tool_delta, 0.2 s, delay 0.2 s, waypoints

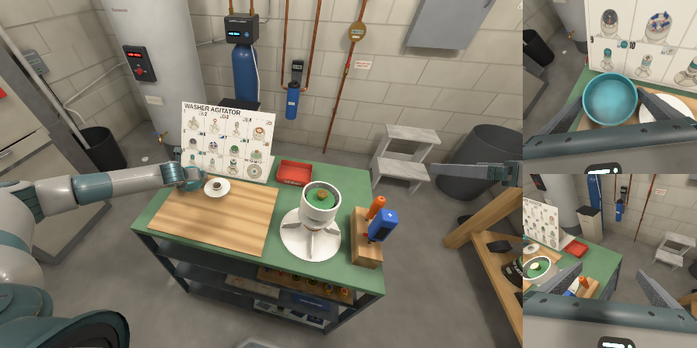R 486 359 370, -18 63 75, 98 11 14, 128. L -311 666 627, -11 75 65, 99 0 17, 128. Base. Camera 705, 0 72 70, 100 0 0

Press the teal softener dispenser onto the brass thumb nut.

R500500500500501499500 L500500501501501500460 B500500500
